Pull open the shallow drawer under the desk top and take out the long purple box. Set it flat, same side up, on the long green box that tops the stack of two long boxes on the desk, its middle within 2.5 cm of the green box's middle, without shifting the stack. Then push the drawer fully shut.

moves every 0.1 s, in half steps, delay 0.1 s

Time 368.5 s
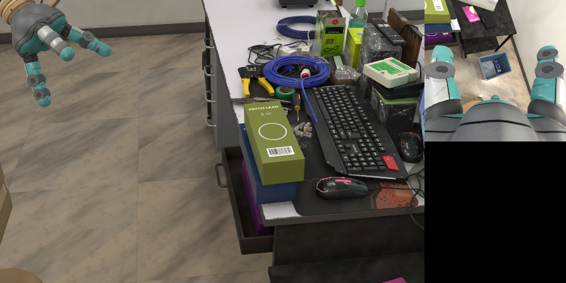C534 R439597451567562459446503416133t500420620i570540620m430540620e297538480

hold
R507508512496494502500t500504500i497498500m503498500
R515524533490484503500t500507500i494496500m506496500
R525540555484474504500t500510500i491495500m509495500
R533552571480466506500t500511499i491495499m509495499
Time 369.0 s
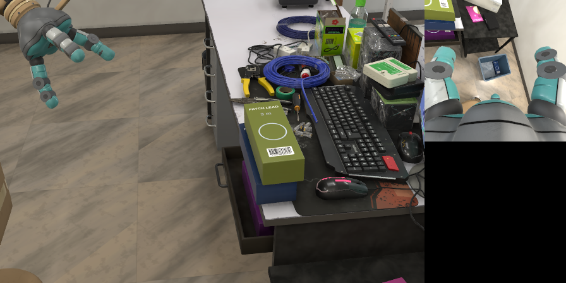C534 R442602458570560462456495410126t500426620i563537620m437537620e301537478

R537558578477464508500t500511499i491495499m509495499
R536558580477462508500t500508500
R536558580477460508500t500507501i491495501m509495501
R536560580477460508500t500502500i499500500m501500500
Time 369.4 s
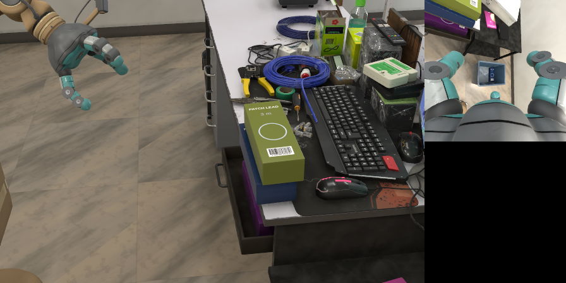C534 R450615475576558472483476404105t500437620i555532620m445532620e317533476

R537560582477462508500t500502500i498499500m502499500
R537560582479462507500t500509500i489494500m511494500
R538558579479462507500t500501500i499500500m501500500
R538558579476462506500t500506500i492496500m508496500
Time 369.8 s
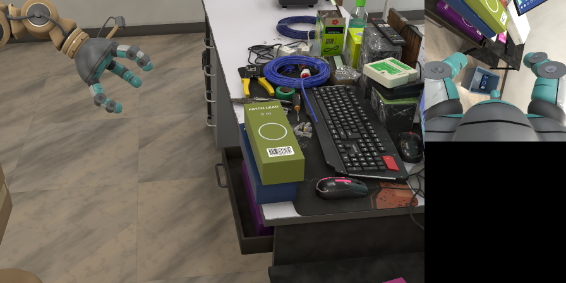C534 R458628493580558484511459410092t500443620i548528620m452528620e338533480

R537560582476464506500t500496499i504502499m496502499
R536558580477466503500
R538558579476468502500t500496500
R537560578476470502500
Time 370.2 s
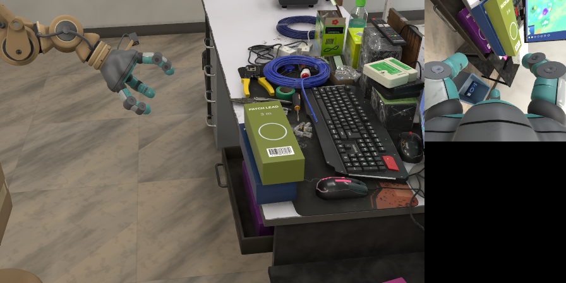C534 R467642511582557493534443425097t500440619i551529619m449529619e358539489

R537562578476470502500
R536562576476470502500
R536566571476470502500
R537570569477470499500
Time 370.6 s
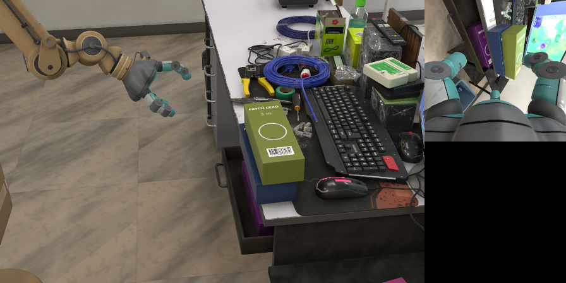C534 R475656528582557501549430447100t500439620i552530619m448530619e375549500

R537574564477472499500
R537578560476474502500
R536582554474474503500
R534586547476474502500
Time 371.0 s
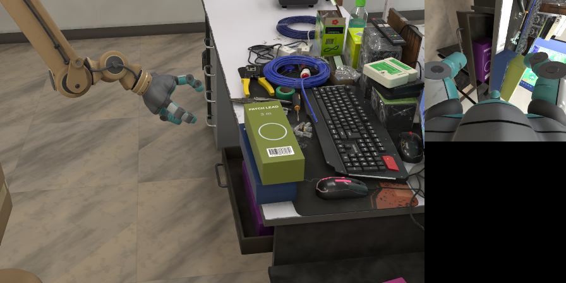C534 R483674541582557507557422473100t500439620i552530619m448530619e389564511

R532590539478476501500
R532594530478480501500
R530592522478482501500
R527588513480484501500
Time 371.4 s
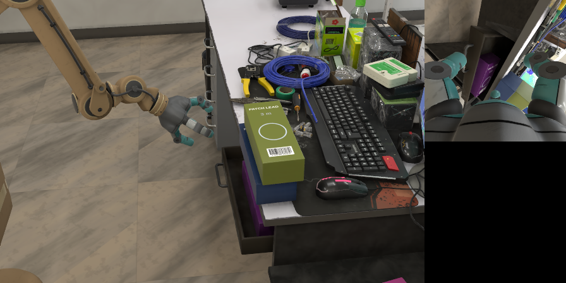C534 R490695549580559510559419497100t500439620i552530619m448530619e400583517

R519570506485490501500
R513550502489494501500
R507528501
R502508499498498501500
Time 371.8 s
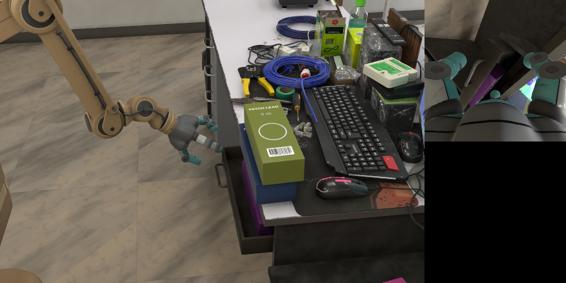C534 R494707549580560509559420507100t500439620i552530619m448530619e404595519

R500500500
hold
hold
R510506502
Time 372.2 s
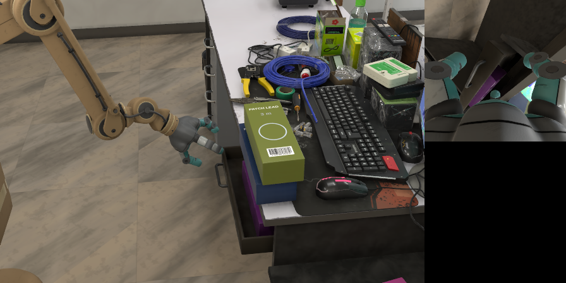C534 R494707549579560509560420508100t500439620i552530619m448530619e404595519

R526520502
R540534503
R548538506
R534536504501498502500
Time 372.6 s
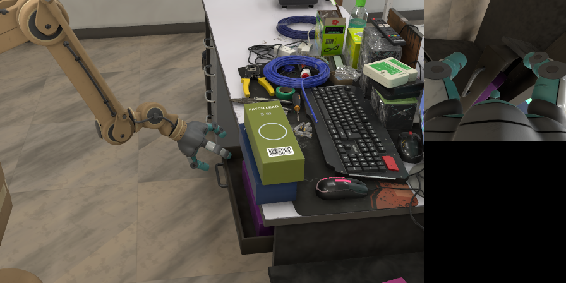C534 R502713550579560509560420508100t500439620i552530619m448530619e407603518

R509530500501500506500
R482520496498500510500
R460510494498500513500
R442504493499500519500
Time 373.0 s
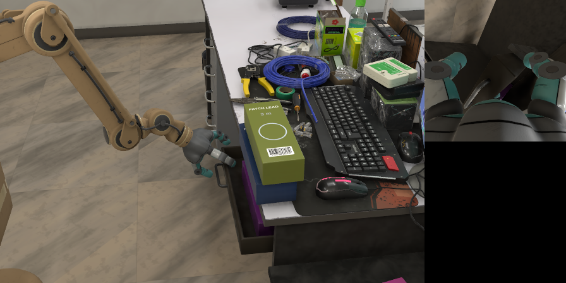C534 R500718550575565509565424509101t500439620i552530619m446531619e408605519

R426502490500500525500m502499501
R419500489499502528500
R419500489498502530500
R419500489498502530500m504498501
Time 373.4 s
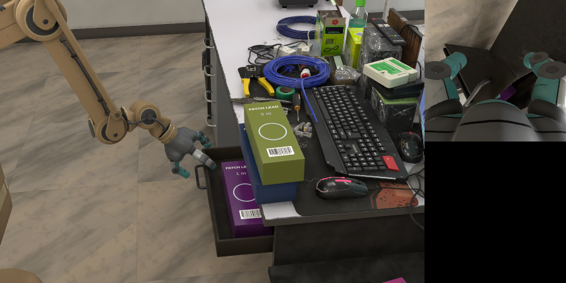C534 R483718548561579507578438511102t500439620i552530619m445532619e404595519

R417498490498502530500m505497501
R417498490497502529500
R422498490499502528500m506497501
R434498492500502525500
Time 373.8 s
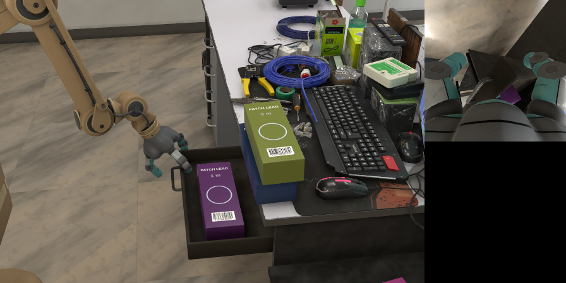C534 R466717546544590505589456512101t500439620i552530619m446531619e401588519

R452498494501502518500m506497501
R471500497499502512500
hold
R496500500501502502500
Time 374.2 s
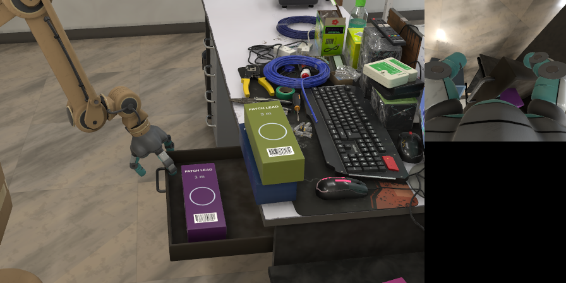C534 R460717545536593504593464512099t500439620i552530619m448530620e400585519

hold
hold
R500474500t500499500i502501500m502499500
R503446501501502502500t500495500i505503501m498501501
R505420497501500502500t500492500i507504501m492505500
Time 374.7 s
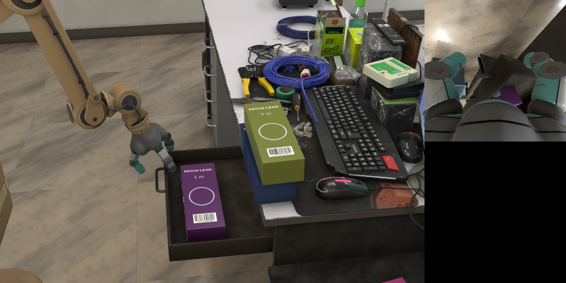C534 R460712545535594504593465512100t500438620i553531619m450529620e398580518

R514410492500500504500t500489499i509505500m488507499
R530424471500500504500t500489500i510506500m487507499
R545446444500500504500t500488500i511506500m487507499
R556472427500498504500
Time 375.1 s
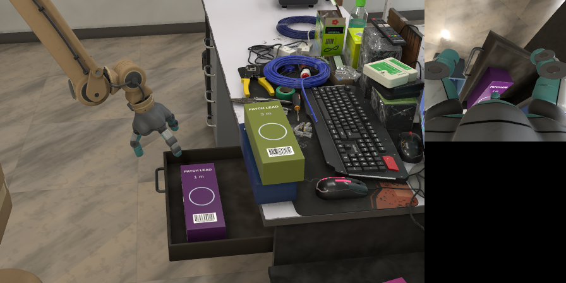C534 R466695539531595504594469512129t500425620i565538620m436537620e393568509

R561492420499498503500t500495500m495503500
R563502419499500503500i501501500m498501500
R560502418498500505500
R560500418
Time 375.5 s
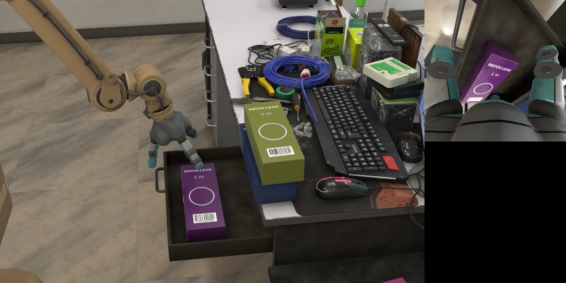C534 R479695521527596504595472513133t500420620i570540620m430540620e399570499

R560500420499500503500
R555502425499500503500
R548502433499500503500
R536500449499500503500
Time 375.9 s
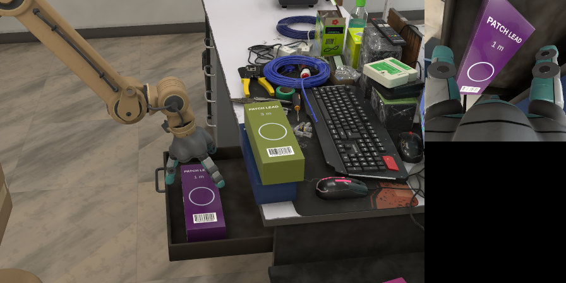C534 R492695504525597504596475513133t500420620i570540620m430540620e404575490

R523498467
R512498484
hold
R500500500
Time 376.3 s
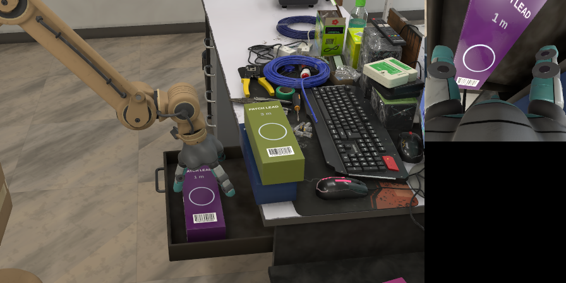C534 R495695500524597504596476514133t500420620i570540620m430540620e405576488

hold
Rt500496497i506504495m494504495
Rm492505494
Ri507504495
Rt500498499i507504495m491505493
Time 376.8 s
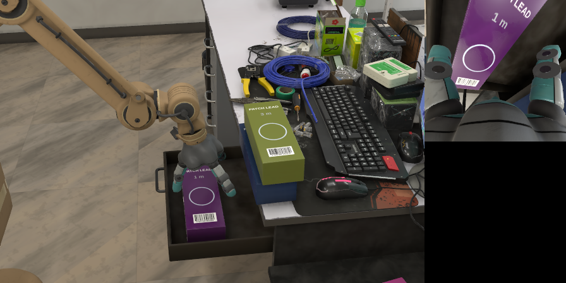C534 R495695500524597504596475513133t500417617i573542618m425544615e405576488

Ri507504495m492505492
Ri506504494
Ri506503494
Ri506503494
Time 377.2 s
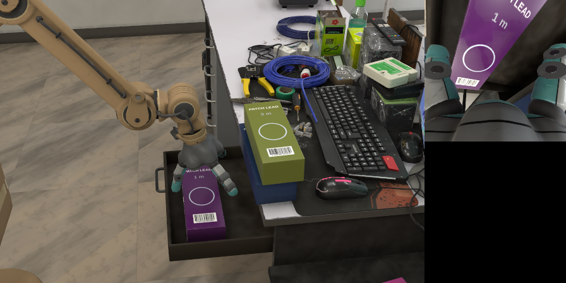C534 R495695500524597504596475513133t500415617i578545614m418548609e405576488

Ri506504494
hold
Ri506503494
Ri506503494
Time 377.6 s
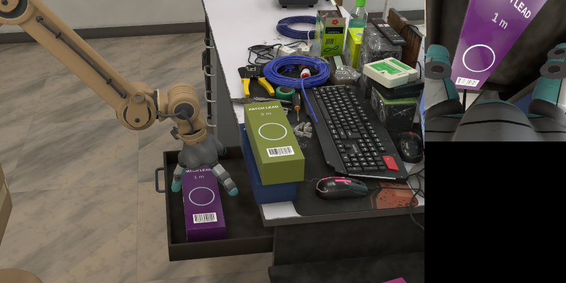C534 R495695500524597504596475513133t500415617i582548610m417548608e405576488

Ri505503494
R500502500
R498522501i502501497
R496544502498502501500i502501497
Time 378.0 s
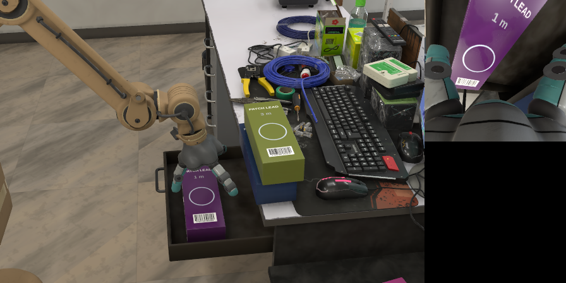C534 R495697500524597504596475513133t500415617i585549607m417548608e406578488

R496556502499504503500
R496558500
R496550500500502500500
R498538501500502500500
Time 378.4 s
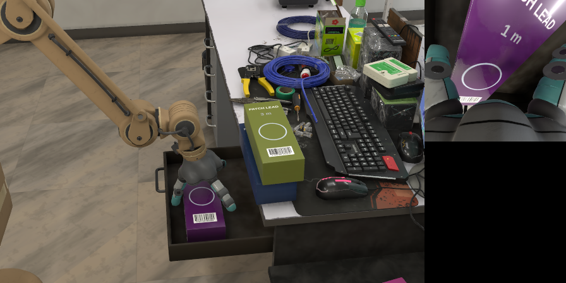C534 R494710500524597503596476511133t500415617i585549607m417548608e411586489

R498520501
hold
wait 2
Rt500504502m504497505
Rt500514504m509495508
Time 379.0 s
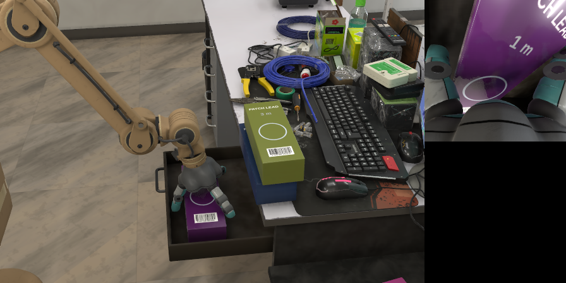C534 R494712500523597503597477511133t500415617i585549607m417548608e412588489

Rt500517505m515491510
Rt500519504m515491510
Rt500520501i494496506m516491509
Rt500521500i492495508m516491508
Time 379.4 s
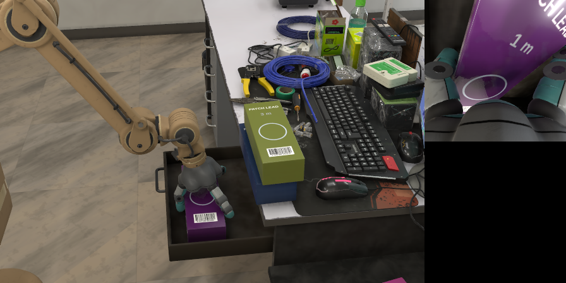C534 R494712500523597502597476511133t500429621i585549607m424544614e411588489

Rt500522499i486492512m516491508
Rt500525499i486492511
Rt500529498i485491511
Rt500533497
Rt500535497
hold
R500498500
R500476500
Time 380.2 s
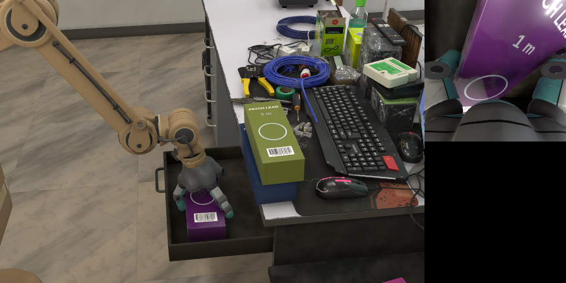C534 R494712500524597503596476511133t500433620i581547611m425543615e411588489

R500448500
R497426499
R497412499
R497402499
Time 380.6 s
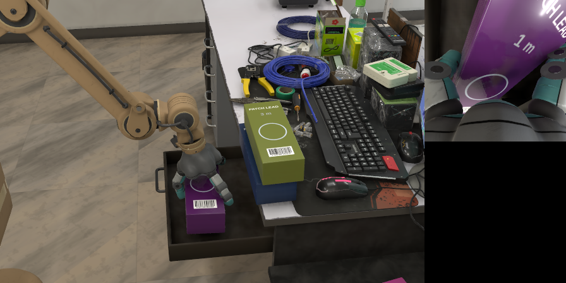C534 R494697500523597503597477511133t500433620i580546612m425543615e406577488

R496398500499498498500
R496396500501498497500
R496396500
R497396499
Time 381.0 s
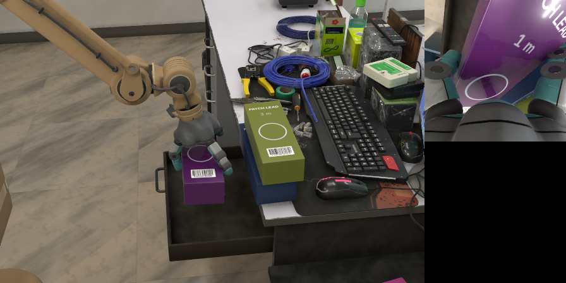C534 R493674500524597503596476512133t500433620i580546612m425543615e395563487

R500396500499498498500
R502396499
R509398500501498497500
R531406499
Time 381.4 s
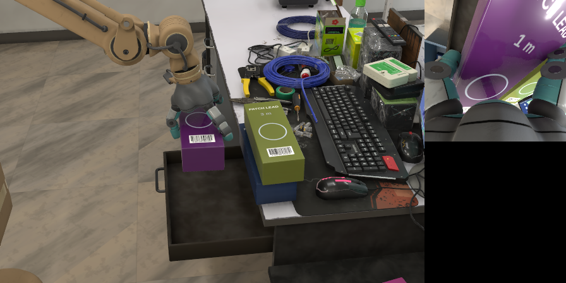C534 R494651500525597503596475513133t500433620i580546612m425543615e385553485

R555422500501498497500
R580448500
R595474499501498497500
R606494498
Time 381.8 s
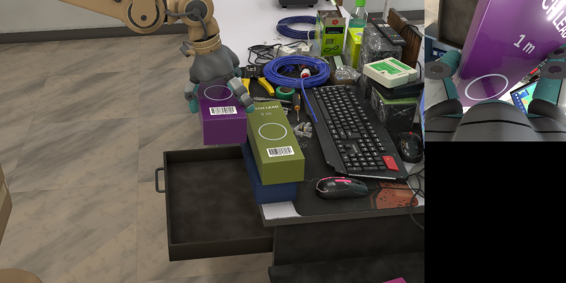C534 R510639500526597504596474514133t500433620i580546612m425543615e392559485

R604506499501498497500
R596518501
R581526500500498496500
R556530499
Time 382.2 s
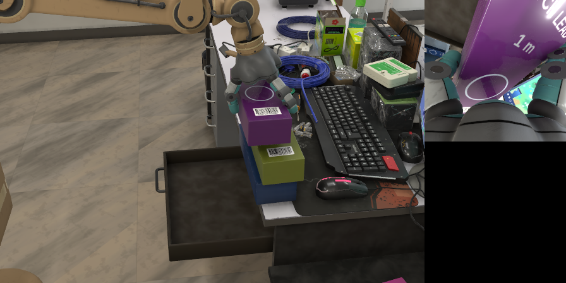C534 R530642500526596505595473515133t500433620i580546612m425543615e408580486

R531528499
R513516500
hold
hold
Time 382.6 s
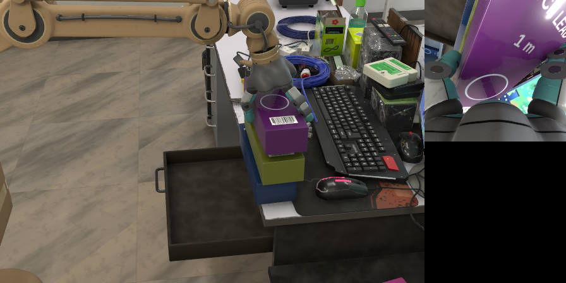C534 R535646500527596505595472516133t500433620i580546612m425543615e411588486

hold
R500500500
R499502498
R499506498501500497500
